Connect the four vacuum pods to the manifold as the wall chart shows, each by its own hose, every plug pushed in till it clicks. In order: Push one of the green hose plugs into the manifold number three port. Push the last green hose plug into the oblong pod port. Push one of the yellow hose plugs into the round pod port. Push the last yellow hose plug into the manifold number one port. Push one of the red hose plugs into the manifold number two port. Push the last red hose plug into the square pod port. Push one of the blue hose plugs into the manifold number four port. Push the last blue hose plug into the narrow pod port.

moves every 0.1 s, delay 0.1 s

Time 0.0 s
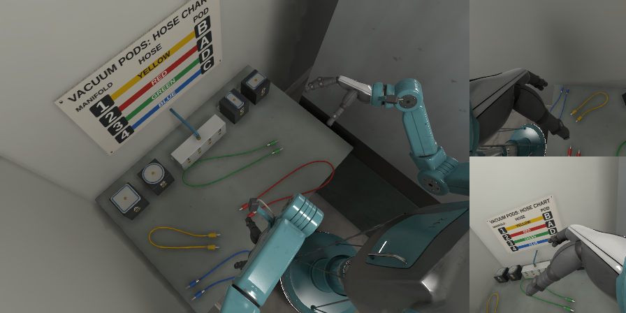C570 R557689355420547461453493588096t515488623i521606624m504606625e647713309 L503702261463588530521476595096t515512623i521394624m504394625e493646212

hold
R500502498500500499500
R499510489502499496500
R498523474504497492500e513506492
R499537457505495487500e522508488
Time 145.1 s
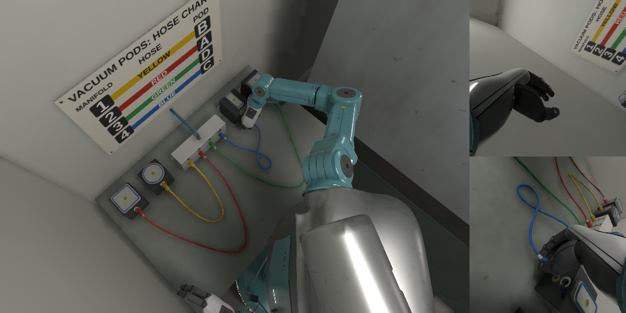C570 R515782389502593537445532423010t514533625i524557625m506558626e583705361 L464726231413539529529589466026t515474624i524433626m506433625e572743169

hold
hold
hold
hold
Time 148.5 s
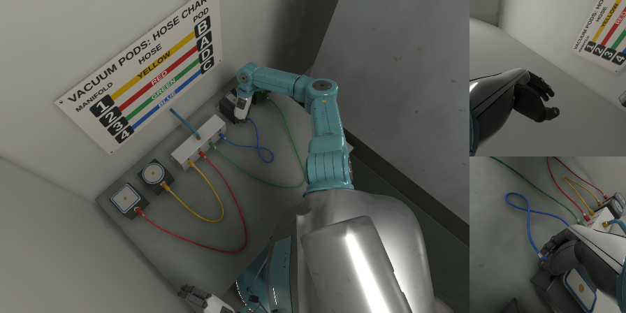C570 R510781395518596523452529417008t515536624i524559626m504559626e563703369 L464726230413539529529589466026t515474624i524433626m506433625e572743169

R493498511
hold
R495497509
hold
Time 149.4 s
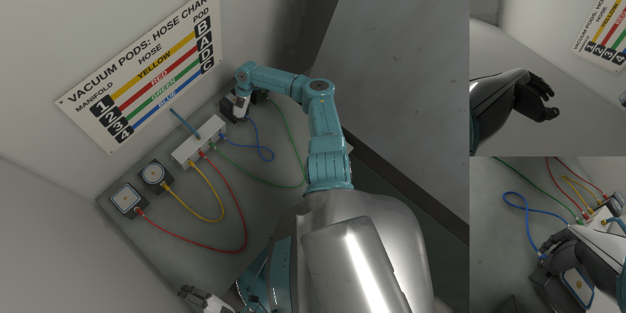C570 R508781397518596523452529417007t519538624i528561626m502559626e560703369 L464726230413539529529589466026t515474624i524433626m506433625e572743169

R501500498e507495501
R502500496t501530485i493482492m503481490
R501500497t500522491i494486495m503486493
R500500498t499505497i497497498m504499497
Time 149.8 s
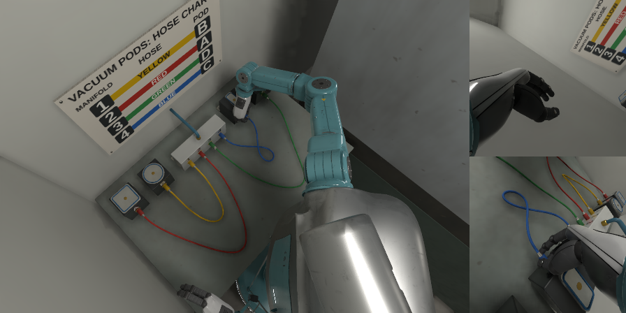C570 R509781396517595525451530418007t517536624i527559626m501558626e563702369 L464727231413539529529589466026t515474624i524433626m506433625e572742169

R499500499t499492500i500506499m505508499
R499500500t499491500i500507499m503509499
R499497500t499491500i499507500m502509500
R500493499t499495500m501503500
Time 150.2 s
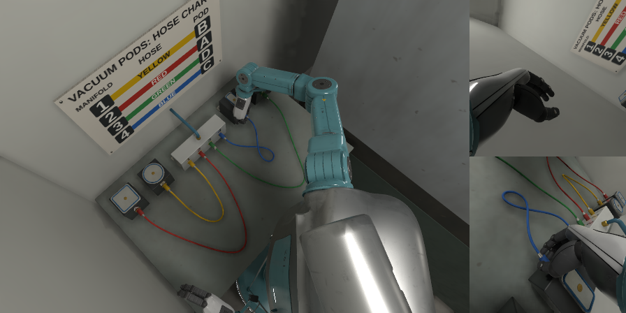C570 R508781396517595525451530418018t516531624i525564625m506564625e563702369 L464726231413539529529589466026t515474624i524433626m506433625e572743169

R502489498502500502500t500499500i499501500
R504486496504500505500
R507485493509500511500i500499500
R510484491514500516500
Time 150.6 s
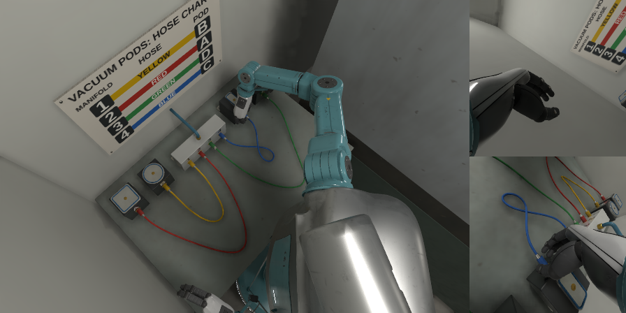C570 R509777395515595526451531419026t515526624i524567625m507567625e568700369 L464726231413539529529589466026t515474624i524433626m506433625e572743169

R512484490518500519500e557516467
R512486490519500519500e552524458
R509490492515500515500e536526460
R505494495510500510500e520522469
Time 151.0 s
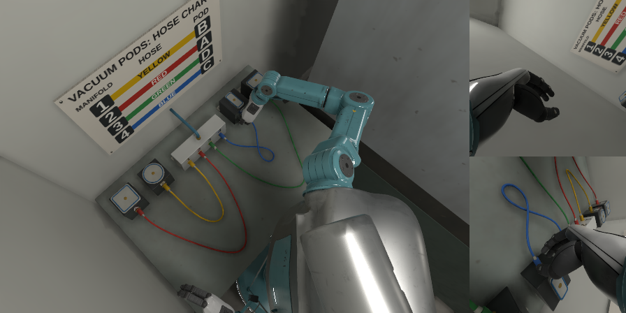C570 R513770392491586549442535427025t515527624i524567625m507567625e590706356 L464726231413539529529589466026t515474624i524433626m506433625e572742170

R502497498505500505500e508513483
hold
hold
hold
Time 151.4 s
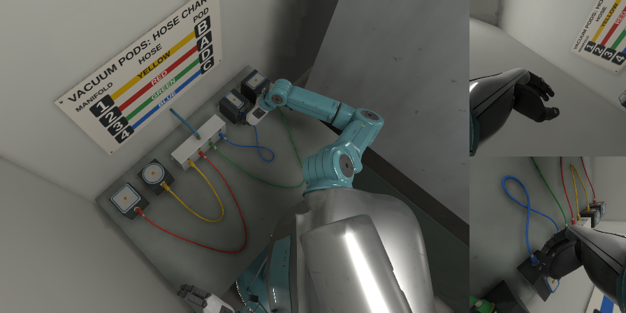C570 R514768391483580557438537430025t515527624i524567625m507567625e596711348 L464726231413539529529589466026t515474624i524433626m506433625e572742170

hold
hold
R500501499
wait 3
R504497496
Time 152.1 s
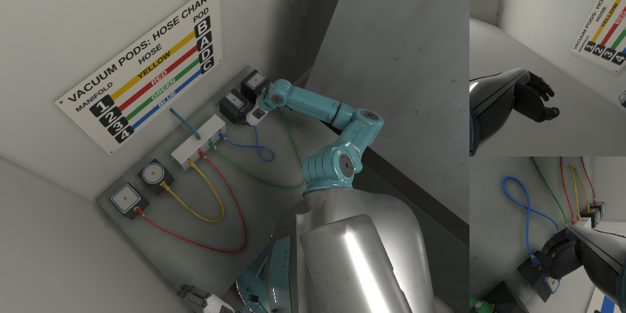C570 R514768390483580557438537430025t515527624i524567625m507567625e596712348 L464726231413539529529589466026t515474624i524433626m506433625e572742170

R510493492t500496500i500504500m500504500
R521489487t500491500i500510500m500509500e516505479
R530486484t500486500i500515500m500514500e519513466
R536486484t500483500i500517500m500517500e520512461
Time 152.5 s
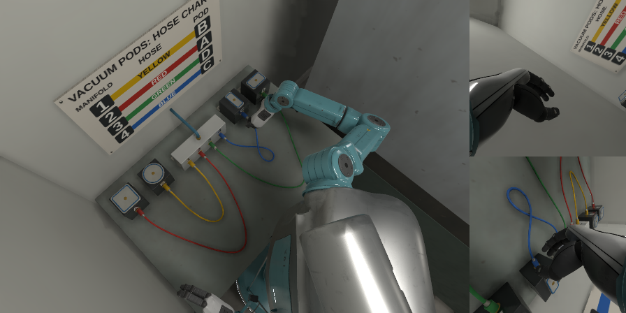C570 R520764386483580557438537430037t515521624i524573625m507573625e600712344 L464726231413539529529589466026t515474624i524433626m506433625e572742170

R537487485t500482500i500517500m500518500e517511460
R530491489t500482500i500517500m500517500e512507469
R520495493e506506479
R510497497e501504490
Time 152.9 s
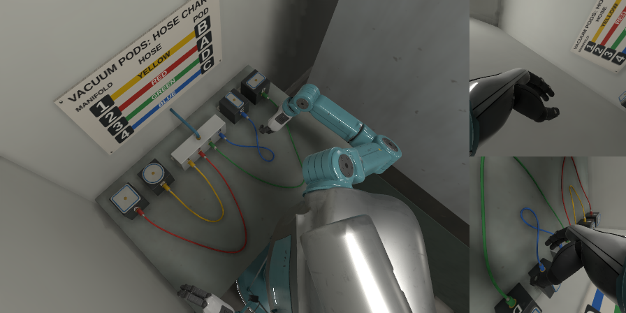C570 R533760381483580557438537430080t515499624i524595625m507595625e607716328 L464726231413539529529589466026t515474624i524433626m506433625e572742169

hold
R500500500
hold
hold
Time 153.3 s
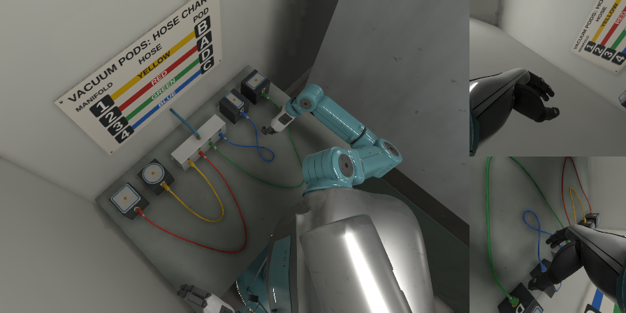C570 R535759380483580557438537430087t515495624i524598625m507598625e607717325 L464726231413539529529589466026t515474624i524433626m506433625e572742169

hold
hold
hold
hold
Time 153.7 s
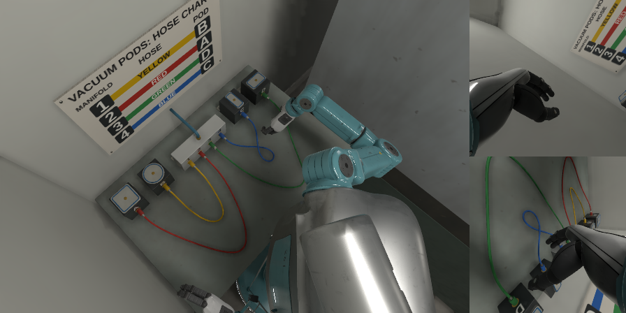C570 R535759380483580557438537430087t515495624i524598625m507598625e607717325 L464726231413539529529589466026t515474624i524433626m506433625e572742169

hold
hold
hold
hold
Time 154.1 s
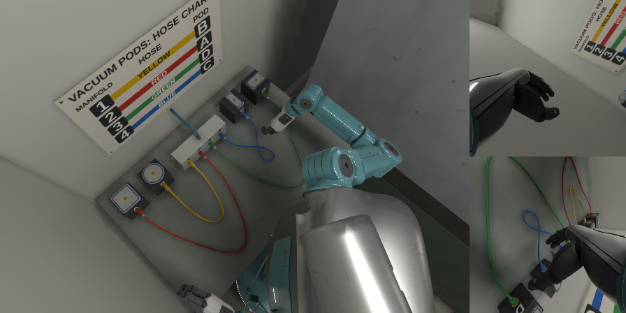C570 R535759380483580557438537430087t515495624i524598625m507598625e607717325 L464726231413539529529589466026t515474624i524433626m506433625e572742169

done
